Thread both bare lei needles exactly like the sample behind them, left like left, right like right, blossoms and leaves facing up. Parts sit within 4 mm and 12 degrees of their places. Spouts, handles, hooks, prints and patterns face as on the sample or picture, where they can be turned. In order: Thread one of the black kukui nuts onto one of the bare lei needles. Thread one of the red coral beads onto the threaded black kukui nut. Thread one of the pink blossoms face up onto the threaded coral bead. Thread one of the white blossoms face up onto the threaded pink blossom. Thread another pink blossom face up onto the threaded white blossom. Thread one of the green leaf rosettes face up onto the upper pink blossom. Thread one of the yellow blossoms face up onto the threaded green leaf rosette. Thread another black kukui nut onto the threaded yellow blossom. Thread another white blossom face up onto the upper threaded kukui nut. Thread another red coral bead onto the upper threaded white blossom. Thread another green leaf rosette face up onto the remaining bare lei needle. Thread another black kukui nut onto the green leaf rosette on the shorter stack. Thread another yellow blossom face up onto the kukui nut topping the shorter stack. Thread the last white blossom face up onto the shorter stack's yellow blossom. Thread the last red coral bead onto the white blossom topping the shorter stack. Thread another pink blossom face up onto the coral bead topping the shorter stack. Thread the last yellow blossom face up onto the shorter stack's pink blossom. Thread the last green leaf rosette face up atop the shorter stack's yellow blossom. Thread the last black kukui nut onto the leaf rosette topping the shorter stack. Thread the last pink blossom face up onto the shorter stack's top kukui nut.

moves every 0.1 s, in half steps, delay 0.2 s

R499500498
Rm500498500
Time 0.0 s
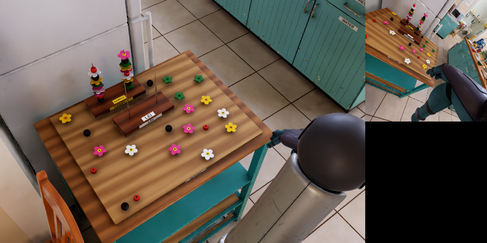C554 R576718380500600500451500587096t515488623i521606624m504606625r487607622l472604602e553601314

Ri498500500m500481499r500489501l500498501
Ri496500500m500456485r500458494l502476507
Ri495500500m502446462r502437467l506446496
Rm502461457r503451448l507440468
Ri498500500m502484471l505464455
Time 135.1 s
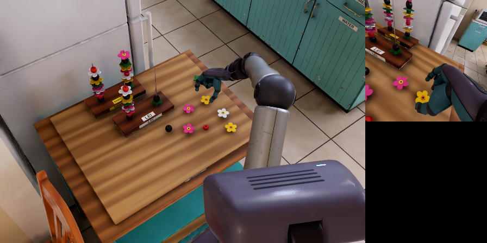C554 R530772482471593476429496570038t515510625i515583626m507544574r490541566l478539560e564678404

hold
hold
R498512497t500504500i500496500
R500522496
R500526496t500504500i500496500
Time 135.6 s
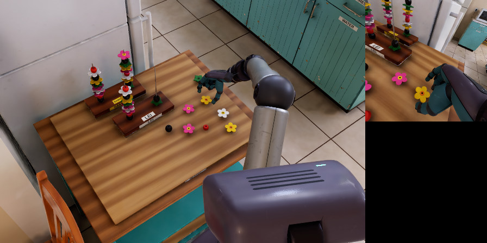C554 R531773482471593476429496570038t515511625i515583626m507544574r490541566l478539560e563679404

R501522497t500504500i500495500
Ri500495500
Rt500504500i500495500
Rt500504500i500494500
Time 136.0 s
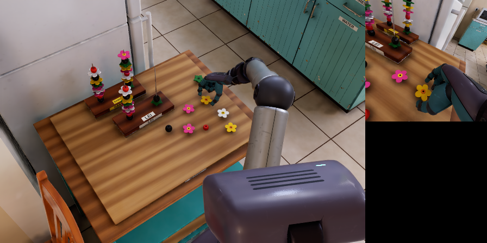C554 R531777482471593476429496570030t515516625i515577626m507544574r490541566l478539560e564681405

Rt500504500i500494500
Rt500502499i500497499
Rt500506499i500494499m500500498r500500498l500500498
Rm500500497r500500497l501500497
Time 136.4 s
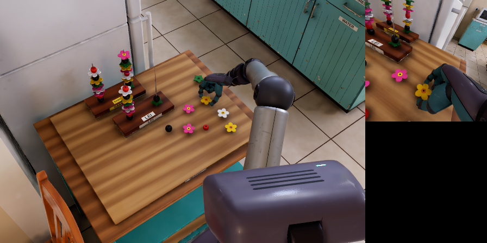C554 R531777482471593476429496570025t515518625i515573626m507544574r490541566l478539560e564681405

R498498497t500507499m500500497r500500497
R495492496i501494499m500500497r500500497l501501497
R490482495m500500497r500500497
R477464493m500500497l500501498
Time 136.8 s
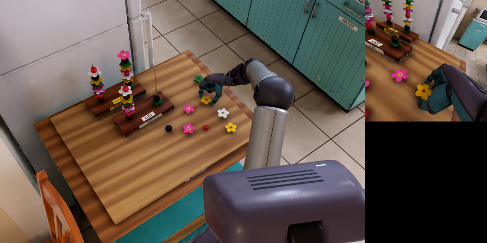C554 R531777482471593476429496570024t515519624i515572626m507544571r490540563l479539557e564681405

R464448491
R450426488m500500498r500501499l500501499
R439408485
R431396484
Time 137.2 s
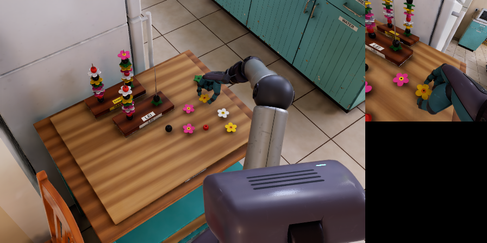C554 R527772481471593476429496570023t515520624i515571625m507544567r490541560l479540554e561677403

R426390482
R424386483
R424386483
R423384482
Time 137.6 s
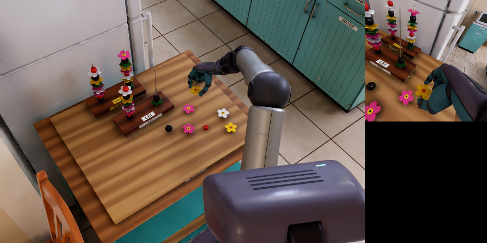C554 R517757480471593476429496570022t515520624i515571625m507544566r490541560l479541554e555667397

R424384483
R423384482
R424386483
R424390483
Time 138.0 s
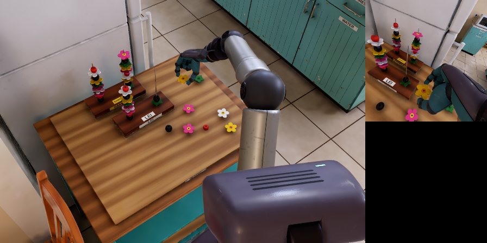C554 R505739477472593476429496570022t515520624i515571625m507544566r490541560l479541554e549660390

R424398483
R424418483
R430444485
R444476490
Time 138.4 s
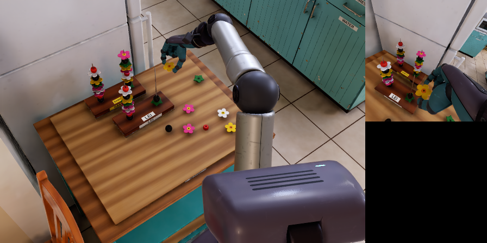C554 R493722475472593476429496570022t515520624i515571625m507544566r490541560l479541554e544656385

R463498492
R478508495
R491508496
hold
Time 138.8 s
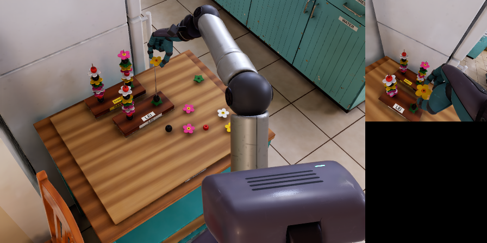C554 R484718474472593476429497570022t515520624i515571625m507544566r490541560l479541554e541656385

hold
hold
hold
hold
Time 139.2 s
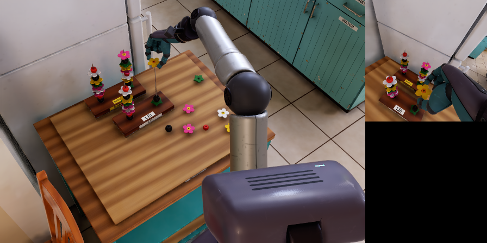C554 R483719473471593476429496570022t515520624i515571625m507544566r490541560l479541554e541656385

R504500500
R504504500
R503508498
R502512499
R501512497
hold
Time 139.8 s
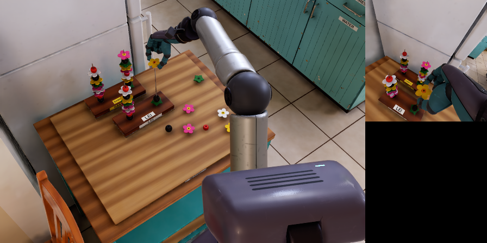C554 R484720474471593476429496570022t515520624i515571625m507544566r490541560l479541554e541656385

hold
hold
R502500499
hold
hold
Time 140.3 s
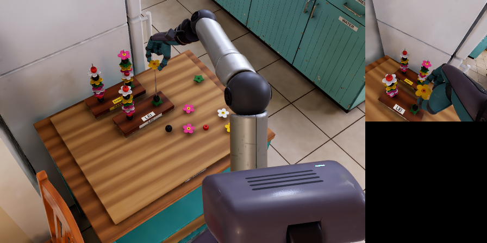C554 R484721474471593476429496570022t515520624i515571625m507544566r490541560l479541554e541657385

hold
R501522497
R501550497
R501586497
R502610499e497524530
R502624499
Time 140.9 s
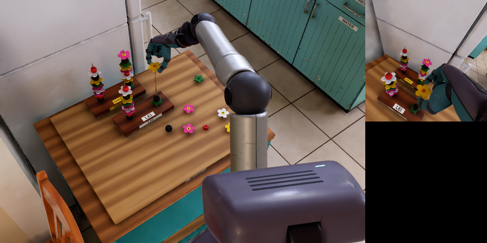C554 R484727474471593476429496570022t515520624i515571625m507544566r490541560l479541554e542658387

R502628499
R501622497
R501610497
R501586497
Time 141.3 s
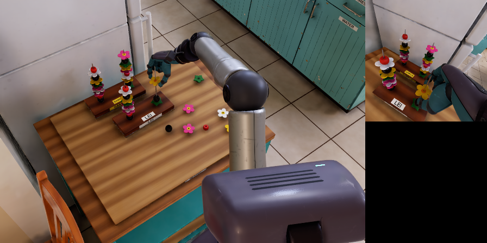C554 R484747474471593476429496570022t515520624i515571625m507544566r490541560l479541554e542663393

R501564497
R501536497
hold
hold
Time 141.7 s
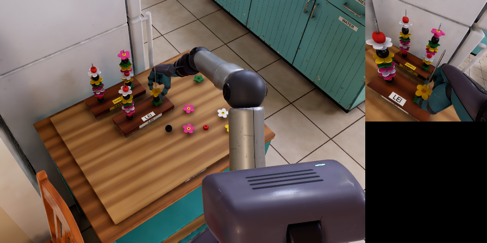C554 R483759474471593476429496570022t515520624i515571625m507544566r490541560l479541554e543667397

hold
hold
Rt500504500
R502496499t500501500i500499500
R504494502t500499500i500501500
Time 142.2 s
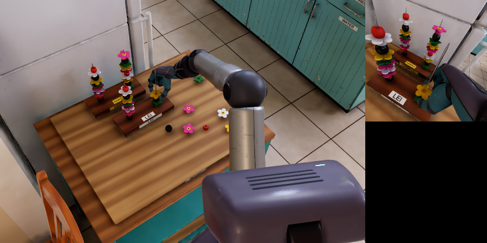C554 R484760474471593476429496570022t515520624i515571625m507544566r490541560l479541554e543668397

R509488506t500497500i500503500
R523476514500502500500t500495500i500505500
R542468519t500490500i500511500m500500504r500500502l500499502
R576472512t500494500m500500506r500499505l500499504
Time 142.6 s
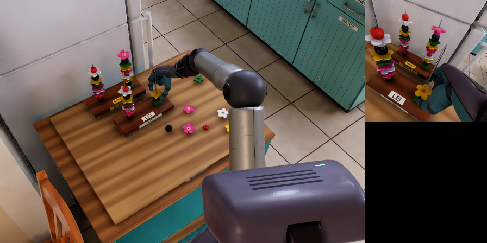C554 R485759475471593476429497570027t515517624i515574625m507544566r490541560l479541554e543668397

R606488501m500500506l500499504
R627512485r500499503l501499503
R637530475m499500502r500500502l500500501
R639536471l500500501
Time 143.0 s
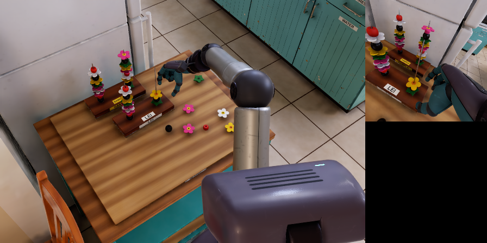C554 R498756476471593476430496571037t515511624i515583625m507544573r490540564l478539558e549666396

R642536472m500500501
R645534472e562506495
R642536472e559510497
R633538472
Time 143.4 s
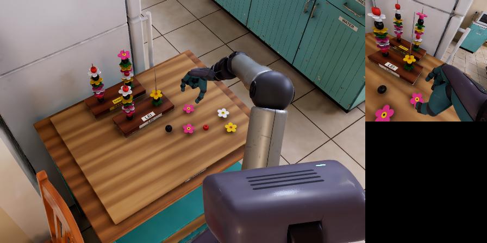C554 R520762472471593476430496571038t515511624i515583625m506544574r490540566l478539559e560666394

R622540472
R599542477
R574542483
R547534488
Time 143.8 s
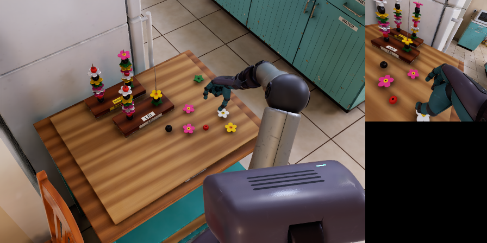C554 R540768468471593476430496571038t515511624i515583625m506544574r490540566l478539559e569668394

R528526492500498500500
hold
R507506496
hold
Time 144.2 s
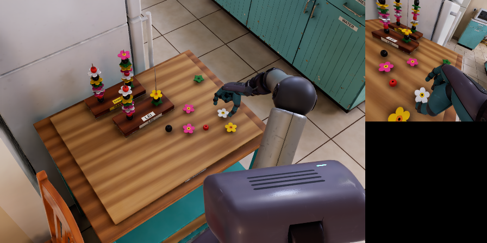C554 R546773467471593476429496570038t515511624i515583625m506544574r490540566l478539559e573671395

hold
hold
R498510497t500505500i500495500
R498522497
R498526497i500495500
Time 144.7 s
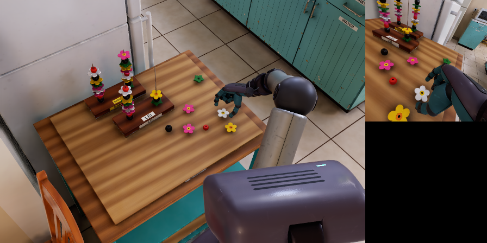C554 R547774467471593476429496570036t515512624i515582625m506544574r490540566l478539559e573671396

R500520496t500504500i500495500
R500510496i500495500
Rt500504500i500495500
Rt500504500i500495500
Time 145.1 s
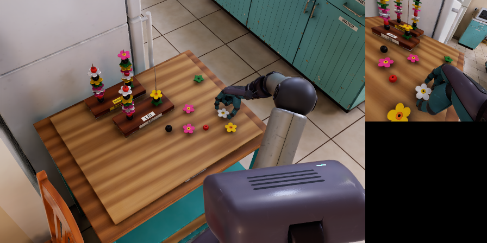C554 R546777466471593476429496570027t515517624i515575625m506544574r490540566l478539559e574673397

Rt500500501i500499500
Rt500503499i500496499m500500499
R499498498t500505499i500494499m500500497r500500497l501500498
R494492499t500507499i500493499
R487482498m500500497r500500497l501500497
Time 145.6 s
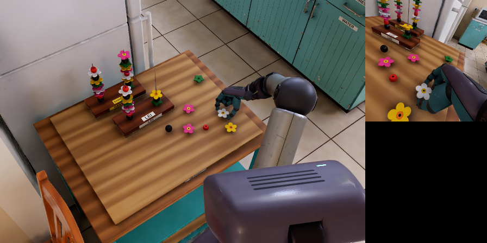C554 R546777466471593476429496570024t515519624i515572625m506544573r490540566l478539559e574673397

R472462501m500500497r500500497
R457444503m500500497l500500498
R438420505i501495499m500500497r500501498l500501498
R423404508
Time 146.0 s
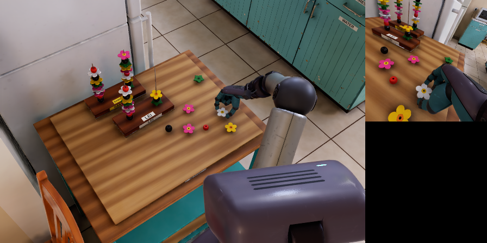C554 R544774466471593476429496570023t515520624i515571625m507544569r490540561l479539556e572670396

R408394507
R399390508
R393388509
R391388510
